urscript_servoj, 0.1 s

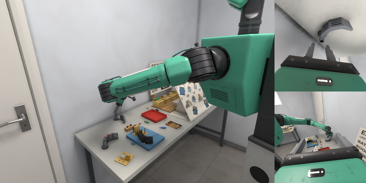R joints 51 45 -34 99 -44 66 -61, 583 -147 435, -7 100 -7, 100 7 5, 110. L joints 64 47 -81 83 -134 84 -76, 682 422 76, 21 42 -88, -90 44 0, 39. Torso joints 704. Base. Camera -344 689 546, 87 -39 -30, -42 -91 -5
servoj([0.8817, 0.7865, -0.5927, 1.7225, -0.7670, 1.1473, -1.0703]) # right
rq_move(0) # right
servoj([1.1236, 0.8228, -1.4081, 1.4406, -2.3335, 1.4614, -1.3228]) # left
rq_move(165) # left
set_torso([0.704])
set_base([0.000, 0.000, 0.0000])

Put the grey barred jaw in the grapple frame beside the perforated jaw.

servoj([1.1051, 0.8089, -1.4126, 1.4142, -2.3420, 1.4495, -1.2973]) # left
set_base([0.000, 0.000, -0.0001])
